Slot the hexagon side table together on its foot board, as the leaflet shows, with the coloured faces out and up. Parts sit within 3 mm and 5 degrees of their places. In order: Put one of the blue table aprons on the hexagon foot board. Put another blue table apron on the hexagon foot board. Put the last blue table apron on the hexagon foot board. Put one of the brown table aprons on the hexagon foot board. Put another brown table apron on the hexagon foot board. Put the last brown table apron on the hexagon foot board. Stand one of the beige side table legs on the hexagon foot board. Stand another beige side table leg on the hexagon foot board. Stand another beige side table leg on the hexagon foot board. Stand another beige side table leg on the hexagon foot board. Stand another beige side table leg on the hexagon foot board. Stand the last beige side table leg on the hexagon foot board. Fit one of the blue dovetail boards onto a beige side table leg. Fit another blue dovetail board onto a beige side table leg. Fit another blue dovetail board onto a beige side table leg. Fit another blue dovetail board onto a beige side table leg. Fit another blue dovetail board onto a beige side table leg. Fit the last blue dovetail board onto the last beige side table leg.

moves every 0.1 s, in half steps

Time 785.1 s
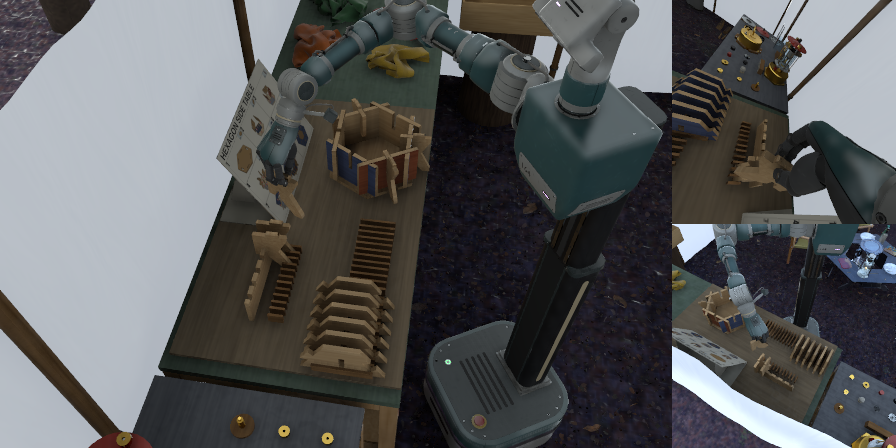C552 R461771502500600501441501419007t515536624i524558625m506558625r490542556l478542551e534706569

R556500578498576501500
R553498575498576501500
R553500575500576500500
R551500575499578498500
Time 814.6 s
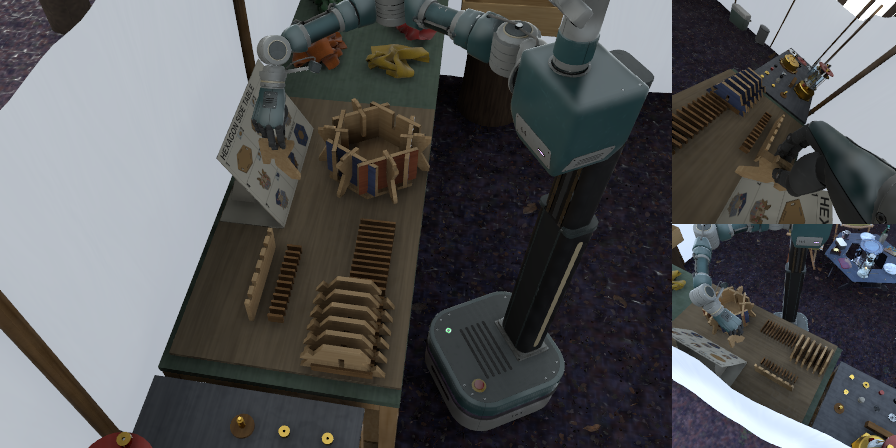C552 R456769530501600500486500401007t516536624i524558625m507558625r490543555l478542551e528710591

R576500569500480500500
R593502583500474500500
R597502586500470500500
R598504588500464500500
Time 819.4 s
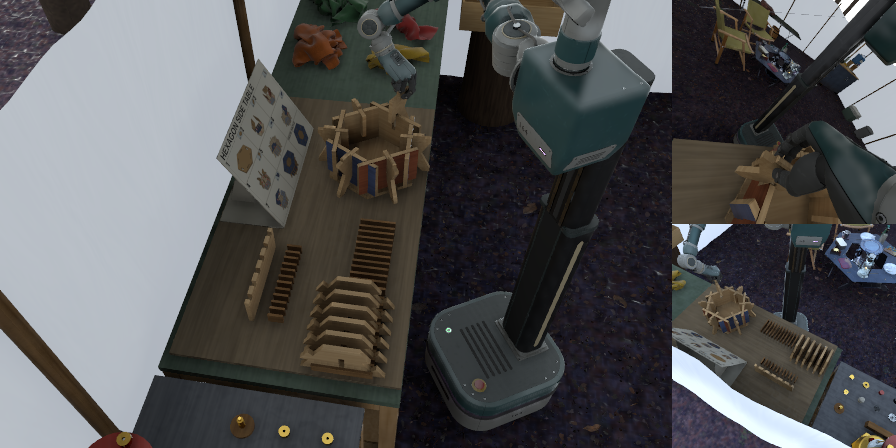C552 R537797609501600498578498437007t516536624i524558625m507557625r490543555l478542551e584706619

R501510498
R501510498
R501508498
R501506498
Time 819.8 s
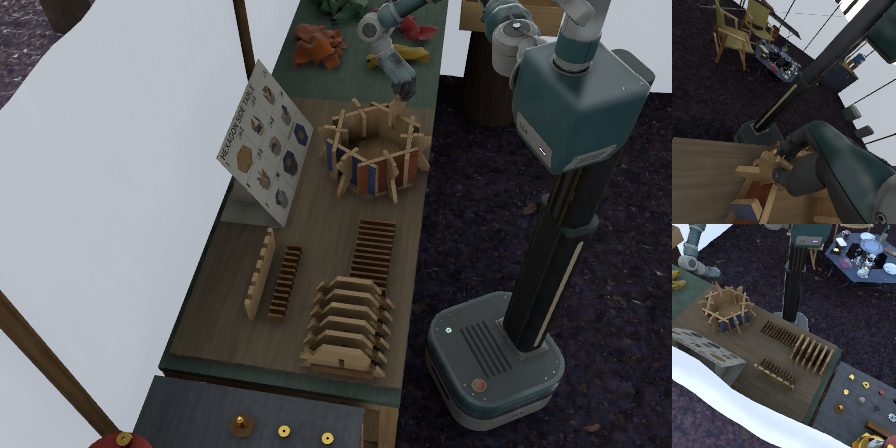C552 R537799609501600498578498437007t516536624i524558625m507557625r490543555l478542551e582707619

hold
hold
hold
R501504498
R501510498
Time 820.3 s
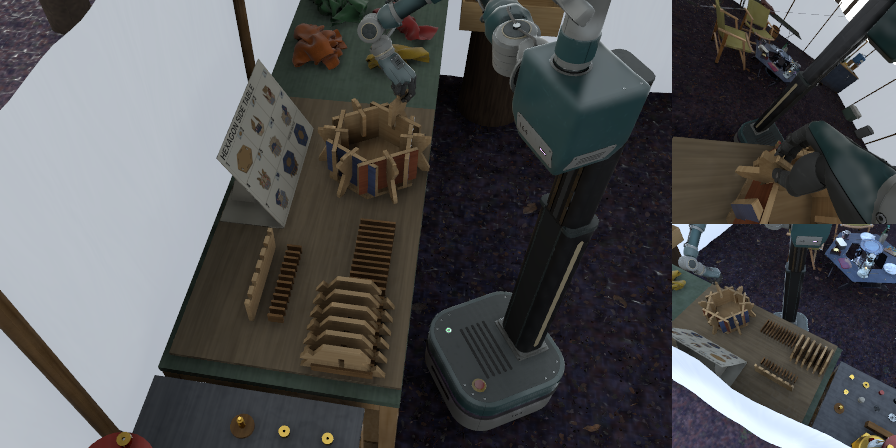C552 R537800608501600498578499437007t516536624i524558625m507557625r490543555l478542551e582707619

R501522498
R502532499
R502540499
R501542498
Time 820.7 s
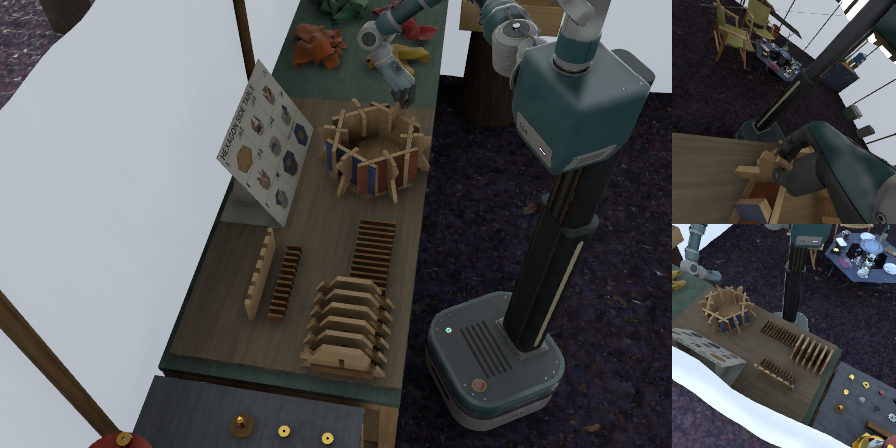C552 R538807609501600498578498437007t516536624i524558625m507557625r490543555l478542551e578707618

R501534498
R501526498500500500500
R501518498
R501514498
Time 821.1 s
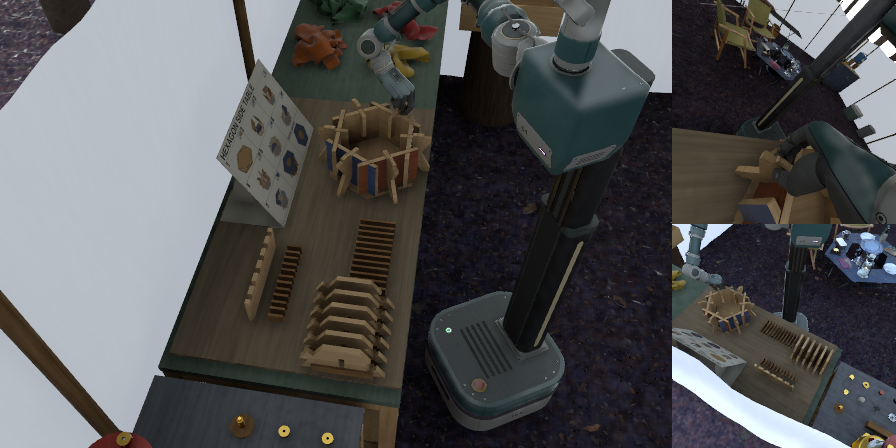C552 R537812609501600498578498437007t516536624i524558625m507557625r490543555l478542551e573708617

R501508498
R501504498t501516495
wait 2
R501498498
hold
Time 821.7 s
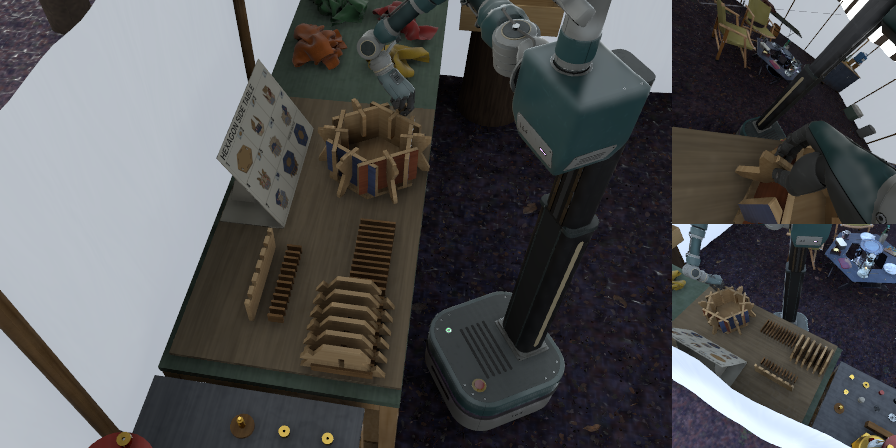C552 R537813609501600498578498437007t516535624i524558625m507557625r490543555l478542551e573709617

R501500498
hold
R501498498
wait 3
Rt501511496i499495498m499495498
Rt500503499i500498499m500498499
Rt500499500i500501500m500501500
Rt500499500i500501500m500501500
Rt500499500i500502500m500502500
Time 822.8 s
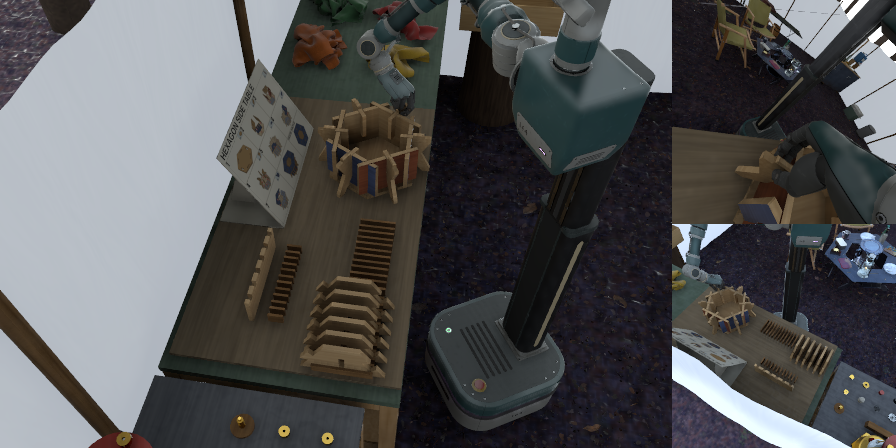C552 R537813609501600498578498437011t516533625i525560625m507559626r490543555l478542551e573709617

Rt500498500i500502500m500502500
Rt500496500i500504500m500504500r500499502l500499501
Ri499504500m500504500r500499504l500499503
Rr500498507l500499504
Rt499500500r500499506l501498506
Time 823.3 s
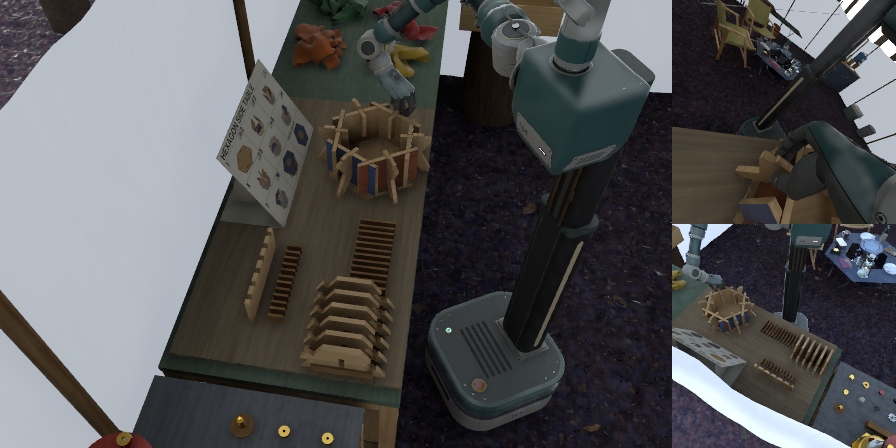C552 R537813609501600498578498437019t516530625i524564625m507564626r490541560l478541554e573709617

Rt499498500i500502500m500502500
R501492498i500502500m500502500r500500502l501500502
R501478498r500500502l500500502
R502452493r500500502
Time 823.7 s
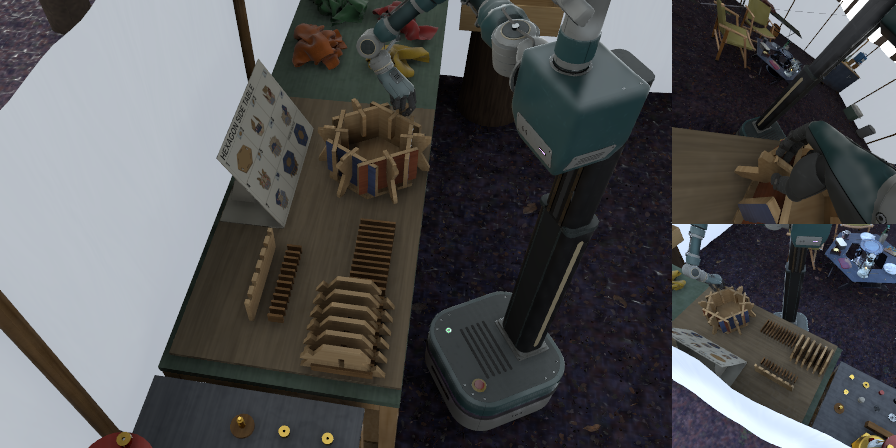C552 R537811609501600498578498437023t515528625i524566625m507566626r490540564l478540558e574708617

R499432480500502500500
R488430441498508501500l501499501
R476444401498512501500
R466468374497514503500
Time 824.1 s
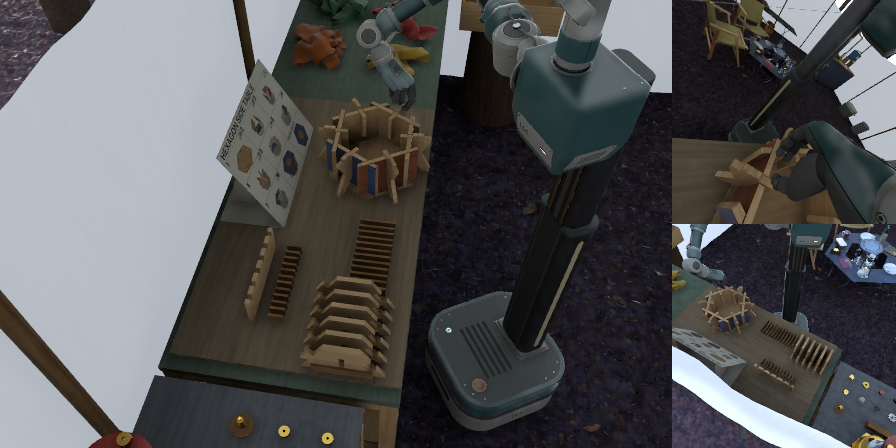C552 R535799598500600498575498434023t515528625i524566625m507566626r490540566l479539560e580706618

R464488367497516503500t500502500i500499500m500499500
R466498366497518503500t500501500
R466500364497520503500
R466498364497520503500
